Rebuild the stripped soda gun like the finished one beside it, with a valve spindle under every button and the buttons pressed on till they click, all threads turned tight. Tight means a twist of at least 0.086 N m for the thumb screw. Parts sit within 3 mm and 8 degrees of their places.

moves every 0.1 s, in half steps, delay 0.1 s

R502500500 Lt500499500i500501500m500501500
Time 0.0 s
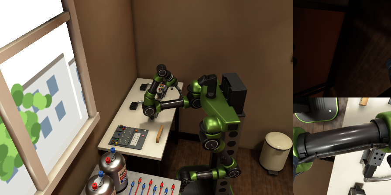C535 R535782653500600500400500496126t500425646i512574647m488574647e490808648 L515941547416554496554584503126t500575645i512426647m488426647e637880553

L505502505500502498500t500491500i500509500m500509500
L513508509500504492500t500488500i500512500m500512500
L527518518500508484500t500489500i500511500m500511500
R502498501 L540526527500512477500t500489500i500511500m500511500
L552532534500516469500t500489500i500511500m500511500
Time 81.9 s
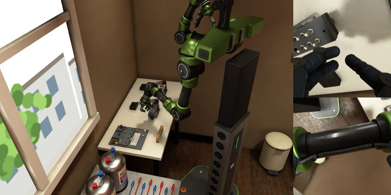C535 R594660677500600500429500571126t500425646i512574647m488574647e561686707 L482821658496596528428517433008t500513646i512488646m488488646e546770583

L478504448513452509500
L478506448513454509500
L478508448513454509500
L480510447511454510500
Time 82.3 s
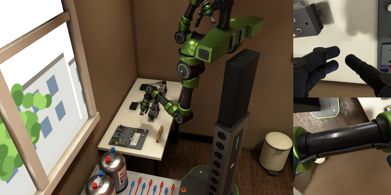C535 R594660677500600500429500571126t500425646i512574647m488574647e561686707 L478822650483593533447520417008t500513646i512488646m488488646e549771577

L481512449511452510500
L479512450509452512500
L479514452509452512500
L479516452507454513500
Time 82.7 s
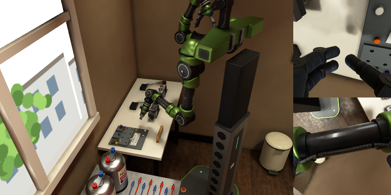C535 R594660677500600500429500571126t500425646i512574647m488574647e561686707 L475823642471590533467523408008t500513646i512488646m488488646e552771573

L481516451508454515500
L481518451508454515500
L481520451506452515500
L480520454506452515500
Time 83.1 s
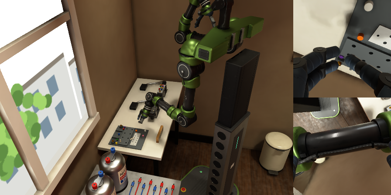C535 R594660677500600500429500571126t500425646i512574647m488574647e561686707 L471826633454585526494526404008t500513646i512488646m488488646e554772570

L480522455504452516500
L480522455504454516500
L480522455502454516500
L480522455502454516500
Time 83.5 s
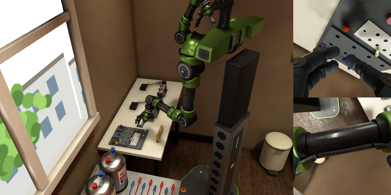C535 R594660677500600500429500571126t500425646i512574647m488574647e561686707 L467830626441580514517529406008t500513646i512488646m488488646e554772570

L480524455500454516500
L480524455500452515500
L480524455500452515500
L479524458498452515500
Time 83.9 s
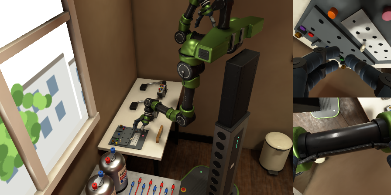C535 R594660677500600500429500571126t500425646i512574647m488574647e561686707 L463834618433574497539532414008t500513646i512488646m488488646e552771572

L481524457498454515500
L482526461495456514500
L485526467495460514500
L490528476497466511500
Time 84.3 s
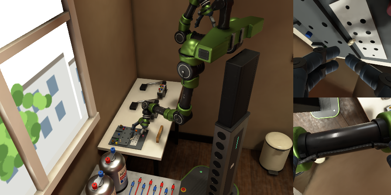C535 R594660677500600500429500571126t500425646i512574647m488574647e561686707 L460838612430569480556534424008t500513646i512488646m488488646e548771576

L494528485498476507500
L499520494499486504500
hold
L502502500
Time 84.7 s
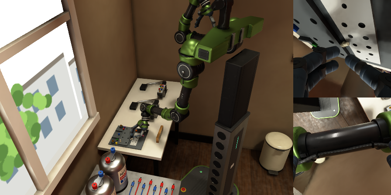C535 R594660677500600500429500571126t500425646i512574647m488574647e561686707 L458843608431565467566536434008t500513646i512488646m488488646e543770581

hold
hold
L502508500500498500500
L502516501500496498500
L503520503
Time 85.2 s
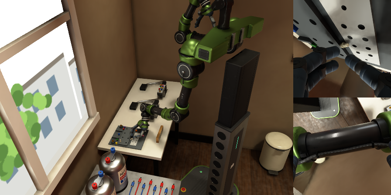C535 R595660677500600500429500571126t500425646i512574647m488574647e561686707 L458843608431565467566536434008t500513646i512488646m488488646e542770581

L501520504
hold
L502506500
hold
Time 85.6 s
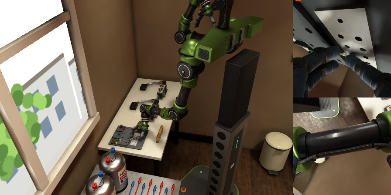C535 R594660677500600500429500571126t500425646i512574647m488574647e561686707 L458847609432565465567535435008t500513646i512488646m488488646e540769584

Lt500496500i500504500m500504500
Lt500495500i500505500
Lt500495500m500504500
Lt500495500i500505500m500505500
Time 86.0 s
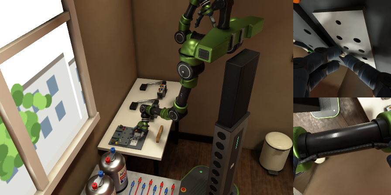C535 R595660677500600500429500571126t500425646i512574647m488574647e561686707 L459847609432565465567535435002t500510646i512491647m488490646e540769584

Lt500500499i500500499
Lt500497498i500503498m500501499
Lt500494497i500506497m500502498
hold
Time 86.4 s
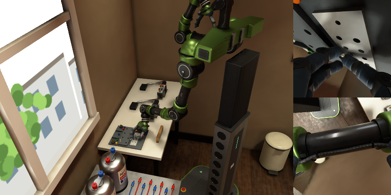C535 R594660677500600500429500571126t500425646i512574647m488574647e561686707 L458847609432565466567535435000t500508645i512491647m488494646e540769583

hold
L501492498
L501484498i500507498
L502480500
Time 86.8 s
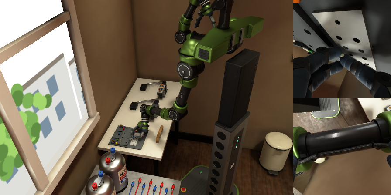C535 R594660677500600500429500571126t500425646i512574647m488574647e561686707 L458847609432565466567535435000t500506645i512491647m488495645e541769583

L502480500
L502484500
hold
hold
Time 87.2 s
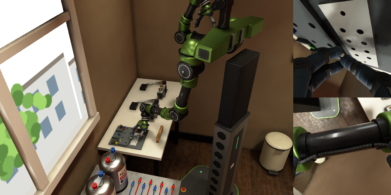C535 R594660677500600500429500571126t500425646i512574647m488574647e561686707 L459844609432565466567535435000t500506645i512492647m488495645e542770582

hold
hold
hold
L500494498502504500500
L500488498503510495500
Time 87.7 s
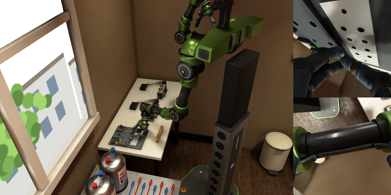C535 R594660677500600500429500571126t500425646i512574647m488574647e561686707 L459843609432565466567535435000t500506645i512492647m488495645e542770582

L500486498504518491500
L501488496505528486500
L499488496505536480500
L499488496507540478500
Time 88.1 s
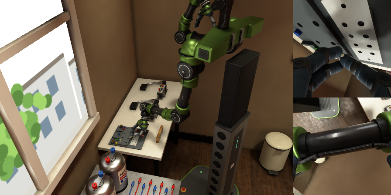C535 R594660677500600500429500571126t500425646i512574647m488574647e561686707 L458842609433570475561533429000t500506645i512492647m488495645e544770579

L497488497504542476500i500508497m500501500
L495490497504544476500
L493490498502544475500
L493490498502544475500
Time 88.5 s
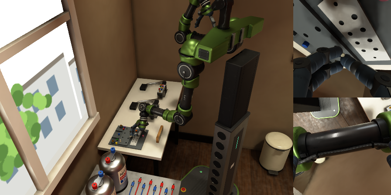C535 R594660677500600500429500571126t500425646i512574647m488574647e561686707 L457840609439579493547528416000t500506645i512492647m488495645e548771575

L493492498499542473500
L491492498497542474500
L489492499496544474500
L489494499496544474500
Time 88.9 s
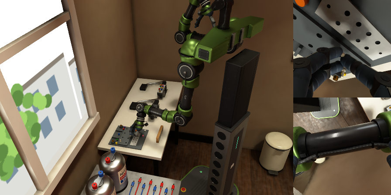C535 R594660677500600500429500571126t500425646i512574647m488574647e561686707 L456839609450587505531523408000t500506645i512492647m488495645e548771574

L489496499494544475500
L490496501492544475500
L490496501490544476500
L490498501488544476500
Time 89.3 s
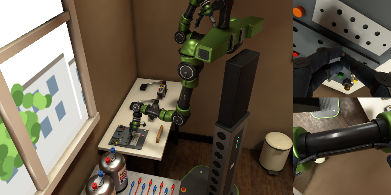C535 R594660677500600500429500571126t500425646i512574647m488574647e561686707 L454839610468594513507516402000t500506645i512492647m488495645e545771575

L490498501488544478500
L490496502486544479500
L490498502484544479500
L490496502484542479500t500497499i500508496
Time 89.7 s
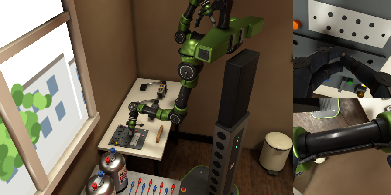C535 R594660677500600500429500571126t500425646i512574647m488574647e561686707 L453839610484598512484509402000t500506645i512492647m488495645e540770577

L490498502483542482500
L490498502481542482500
L490498502481544484500
L491498504480544485500
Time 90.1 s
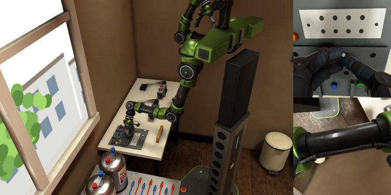C535 R594660677500600500429500571126t500425646i512574647m488574647e561686707 L451839610497600504461503408000t500507645i512493646m488495645e534768581

L491498504478544485500
L493498504478544487500
L493498504476544488500
L493498504477544489500
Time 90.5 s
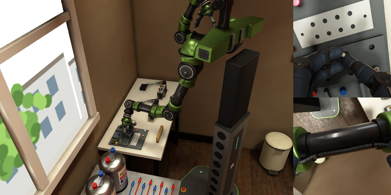C535 R594660677500600500429500571126t500425646i512574647m488574647e561686707 L450839611506599492439497421000t500507645i512493646m488495645e530767584

L493498504475544492500
L493498504475544492500
L493500504476542494500
L493500504476542496500
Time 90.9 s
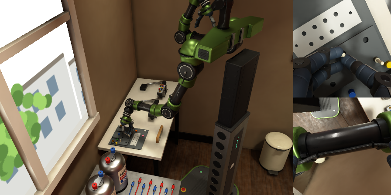C535 R594660677500600500429500571126t500425646i512574647m488574647e561686706 L448839611507597476421491440000t500507645i512493646m488495645e528766587

L495500503477540498500
L497502503479536499500
L497506503484528500500
L497512503490520501500
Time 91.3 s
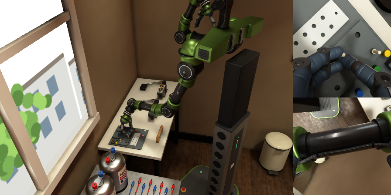C535 R594660677500600500429500571126t500425646i512574647m488574647e561686706 L447839612502593462409486460000t500507645i512493646m488495645e528765589

hold
hold
L501500498498502500500
hold
